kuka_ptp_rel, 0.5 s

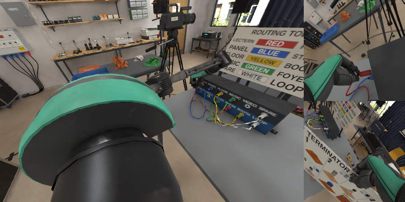R joints 137 45 -123 54 -42 80 141, 580 -331 373, -6 0 -100, 71 70 -4, 0, tips 15 40 125, 20 53 126, 3 51 123, -13 48 122, -27 49 108. L joints 67 50 -47 65 29 -114 109, 527 532 107, 3 2 -100, 41 -91 0, 0, tips 14 -39 126, 25 -55 127, 6 -53 127, -10 -40 66, -21 -39 59. Torso joints 274. Base. Head 69 37. Camera 71 80 479, 23 74 -63, 93 -36 -9

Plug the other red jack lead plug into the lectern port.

R: PTP_REL {A1 -0.15, A2 -0.16, A3 0.02, A4 -0.27, A5 0.06, A6 0.04, A7 -0.09}
L: PTP_REL {A1 3.36, A2 -4.10, A3 -1.26, A4 -7.53, A5 -2.28, A6 2.38, A7 -1.96}
L: GRIP(0.2)
L: SET_thumb({thumb_x 2.7, thumb_y -21.8, thumb_z -8.5})
L: SET_index({index_x -2.3, index_y 12.0, index_z -4.4})
L: SET_middle({middle_x -0.8, middle_y 4.9, middle_z -5.6})
L: SET_ring({ring_x 0.0, ring_y 0.0, ring_z -5.6})
L: SET_little({little_x 0.8, little_y -0.5, little_z -4.8})
